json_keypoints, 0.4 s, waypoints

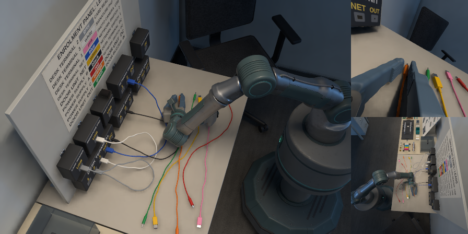R 603 181 19, 42 -85 -33, -87 -48 12, 15. Base. Camera 117 1003 1254, 30 -48 -82, -86 -52 -1
{"arm": {"points": [552.9, 282.6, 58.9, 618.0, 189.4, 16.9, 587.9, 172.9, 20.9]}, "base": [0.0, 0.0, 0.000]}

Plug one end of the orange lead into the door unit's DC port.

{"arm": {"points": [552.6, 282.1, 56.0, 610.7, 185.4, 13.9, 593.3, 175.9, 16.4]}, "base": [0.1, 0.0, 0.000]}
